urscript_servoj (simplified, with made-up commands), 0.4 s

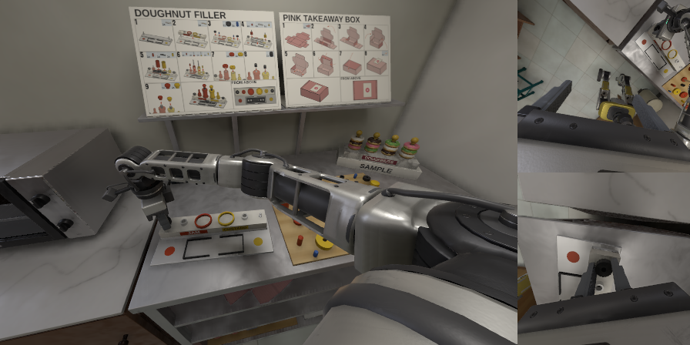R joints 72 6 -73 57 -113 93 144, 542 -33 64, 0 0 -100, 99 -11 0, 27. L joints 160 39 -119 93 -38 107 -131, 330 200 468, 0 0 -100, 0 -100 0, 110. Torso joints 437. Base. Head -38 36. Camera 109 -53 485, 64 -49 -59, -61 -79 0
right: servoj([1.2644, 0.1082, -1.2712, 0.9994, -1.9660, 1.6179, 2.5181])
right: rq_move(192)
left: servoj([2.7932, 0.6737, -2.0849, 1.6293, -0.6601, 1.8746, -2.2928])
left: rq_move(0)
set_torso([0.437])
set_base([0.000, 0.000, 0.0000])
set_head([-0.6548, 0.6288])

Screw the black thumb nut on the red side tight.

right: servoj([1.2577, 0.1060, -1.2590, 1.0027, -1.9871, 1.6243, 2.7204])
right: rq_move(157)
set_base([0.000, 0.000, 0.0002])
set_head([-0.6537, 0.6275])
